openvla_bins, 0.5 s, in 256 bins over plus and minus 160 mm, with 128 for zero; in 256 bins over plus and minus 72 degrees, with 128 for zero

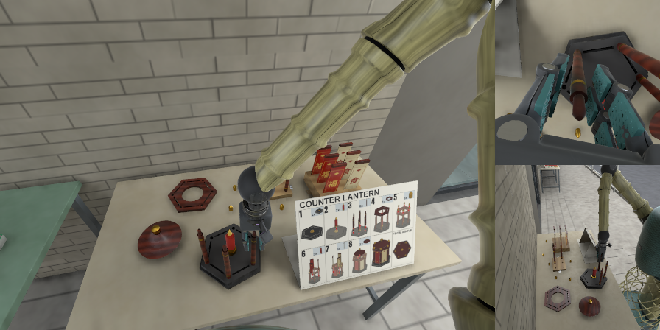R 19 221 642, -1 77 64, -100 3 -4, 32. Base. Head -3 40. Camera 759, 0 -76 -65

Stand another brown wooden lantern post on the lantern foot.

130 74 85 128 128 128 73 128 128 128 128 128
